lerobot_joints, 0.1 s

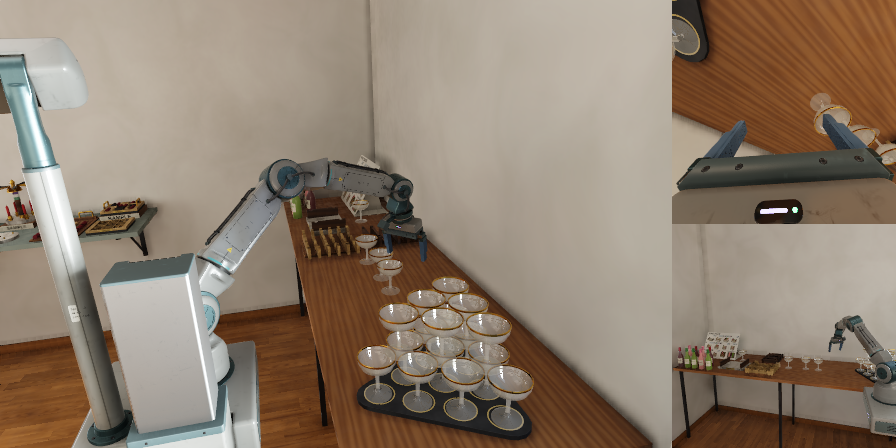R joints 51 48 -28 65 28 62 -30, 362 -611 201, 14 -15 -98, 76 65 1, 110. Torso joints 510. Base. Camera -855 -195 729, 94 -15 -31, -18 -98 -6
{"j1.pos": 50.6, "j2.pos": 47.6, "j3.pos": -27.9, "j4.pos": 64.8, "j5.pos": 28.1, "j6.pos": 62.2, "j7.pos": -30.1, "grip.pos": 100, "t1.pos": 509.7, "forward.pos": 0.0, "left.pos": 0.0, "turn_left.pos": 0.0}

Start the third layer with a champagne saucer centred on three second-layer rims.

{"j1.pos": 46.9, "j2.pos": 50.5, "j3.pos": -27.6, "j4.pos": 62.3, "j5.pos": 28.8, "j6.pos": 58.8, "j7.pos": -24.4, "grip.pos": 100, "t1.pos": 509.8, "forward.pos": 0.0, "left.pos": 0.0, "turn_left.pos": 0.0}
